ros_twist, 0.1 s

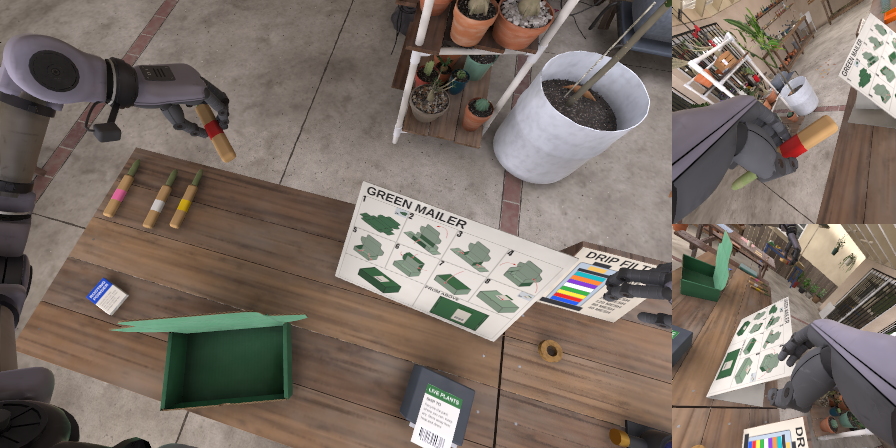R 407 -399 321, 2 14 -99, 35 93 14, 43, tips 15 18 124, 23 76 125, 5 76 125, -11 40 66, -27 38 59. L 495 344 355, 13 -12 -98, -73 66 -18, 22, tips 15 -27 124, 22 -64 125, 5 -64 125, -12 -43 56, -28 -40 50. Base. Camera 213 17 811, 34 11 -93, 31 -95 0

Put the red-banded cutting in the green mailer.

right_twist: {linear: {x: 0.000, y: 0.000, z: 0.000}, angular: {x: 0.00, y: 0.00, z: 0.00}}
right_gripper: {position: 0.043}
right_thumb: {thumb_x: 0.000, thumb_y: 0.000, thumb_z: 0.000}
right_index: {index_x: 0.000, index_y: 0.000, index_z: 0.000}
right_middle: {middle_x: 0.000, middle_y: 0.000, middle_z: 0.000}
right_ring: {ring_x: 0.000, ring_y: 0.000, ring_z: 0.000}
right_little: {little_x: 0.000, little_y: 0.000, little_z: 0.000}
left_twist: {linear: {x: 0.000, y: 0.000, z: 0.000}, angular: {x: 0.00, y: 0.00, z: 0.00}}
left_gripper: {position: 0.007}
left_thumb: {thumb_x: 0.000, thumb_y: 0.000, thumb_z: 0.000}
left_index: {index_x: 0.000, index_y: 0.000, index_z: 0.000}
left_middle: {middle_x: 0.000, middle_y: 0.000, middle_z: 0.000}
left_ring: {ring_x: 0.000, ring_y: 0.000, ring_z: 0.000}
left_little: {little_x: 0.000, little_y: 0.000, little_z: 0.000}
cmd_vel: {linear: {x: -0.059, y: -0.202}, angular: {z: 0.49}}
